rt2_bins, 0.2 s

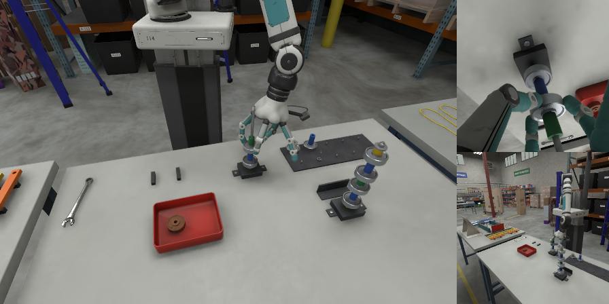R 433 327 106, 18 -24 -96, 58 -76 30, 50, tips 0 5 138, 110 -36 130, 29 37 147, -29 37 147, -111 -36 129. Base. Camera 999 274 575, -74 -6 -67, -7 100 -1

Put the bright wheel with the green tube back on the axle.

0 128 128 127 128 128 128 199 128 128 128 128 128 128 128 128 128 128 128 128 128 128 128 128 128 128
